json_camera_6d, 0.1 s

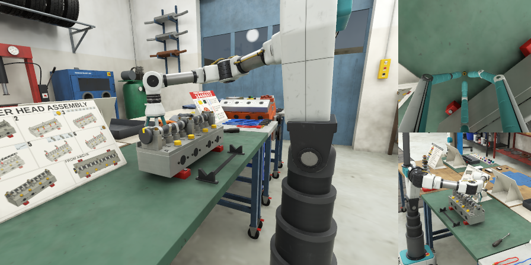R -183 71 865, 4 97 23, 98 1 -22, 20, tips 0 -16 199, 14 8 200, -14 8 200. Base. Camera 1083, -4 -97 -23
{"arm": {"position": [-0.183, 0.071, 0.865], "rotation": [0.213, -0.230, 0.950, 0.976, 0.014, -0.216], "gripper": 0.020, "thumb": [0.000, -0.016, 0.199], "index": [0.014, 0.008, 0.200], "middle": [-0.014, 0.008, 0.200]}, "base": [0.000, 0.000, 0.000]}

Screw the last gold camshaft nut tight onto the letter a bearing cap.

{"arm": {"position": [-0.183, 0.082, 0.868], "rotation": [0.222, -0.234, 0.947, 0.975, 0.022, -0.223], "gripper": 0.020, "thumb": [0.000, -0.017, 0.199], "index": [0.014, 0.009, 0.200], "middle": [-0.014, 0.009, 0.200]}, "base": [0.000, 0.000, 0.000]}
